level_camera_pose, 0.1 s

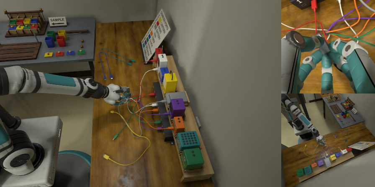R -72 797 612, 61 71 35, -63 70 -33, 10, tips 0 -24 147, 12 -3 148, 5 5 145, -7 5 145, -14 -4 148. Base. Camera 906, 1 78 63, 100 -1 0
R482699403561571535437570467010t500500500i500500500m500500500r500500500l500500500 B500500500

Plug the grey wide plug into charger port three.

R491702407563575521428566478000t500509496i484504491m494492494r508492494l515504492
